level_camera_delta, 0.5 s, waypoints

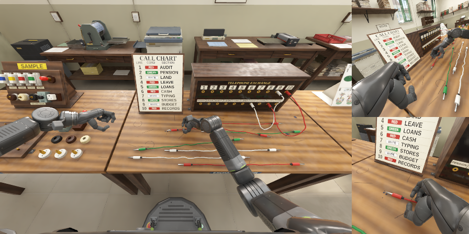R 42 574 433, -51 86 -5, -8 1 100, 7, tips 18 31 107, 18 63 108, 6 43 74, -10 40 66, -22 39 59. L -317 456 367, 52 85 1, -54 34 -77, 7, tips 18 -31 106, 18 -63 108, 7 -44 74, -10 -40 66, -22 -39 60. Base. Head 0 46. Camera 610, 0 73 68, 100 0 0

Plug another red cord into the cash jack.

R472536516501501500501t500500500i500500500m500501500r500500499l500500500 L500500500500500500501t500501500i500500500m499500500r500500499l500500500 B500500500
